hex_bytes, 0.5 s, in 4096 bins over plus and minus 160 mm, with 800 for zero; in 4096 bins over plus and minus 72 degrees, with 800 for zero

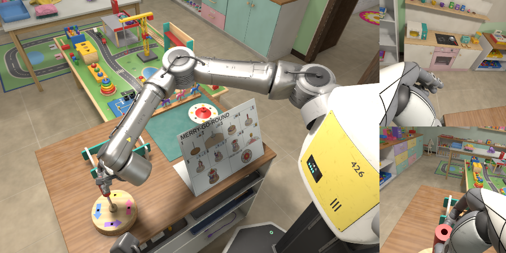R -277 760 432, -40 90 -18, -45 -2 89, 10, tips 17 32 122, 18 69 123, 7 49 67, -11 47 60. L -136 450 105, -24 67 70, 78 -30 56, 104, tips 9 10 133, 25 -112 135, 7 -113 135, -11 -113 131. Base. Camera 1009, 2 73 68, 100 -3 0

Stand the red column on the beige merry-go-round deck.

6967F1AF7800800800FFF800800800800800800800800800800800800800800800800800800000800800800800800800800800800800800800800800800
